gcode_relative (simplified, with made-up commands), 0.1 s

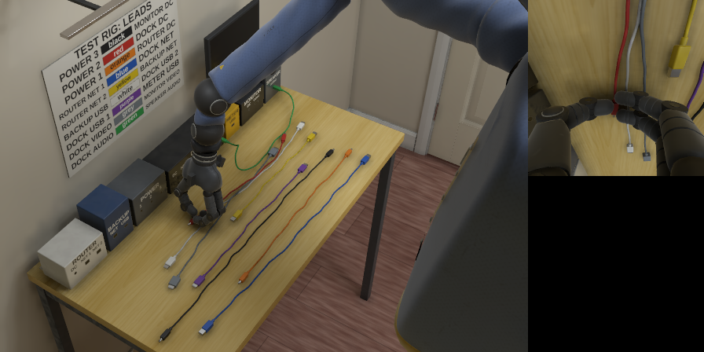R 814 -153 12, 2 23 -97, -100 9 0, 2, tips 0 -15 158, 15 7 160, -15 11 161. Base. Camera -13 810 1370, 39 -61 -69, -84 -55 0

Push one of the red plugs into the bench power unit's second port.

G91 G1 X-0.6 Y0.4 Z5.7 A0.0 B0.0 C0.0 S0.0
M100 (index) 0.0 -1.6 -1.4
M100 (middle) 0.0 -1.7 -0.7
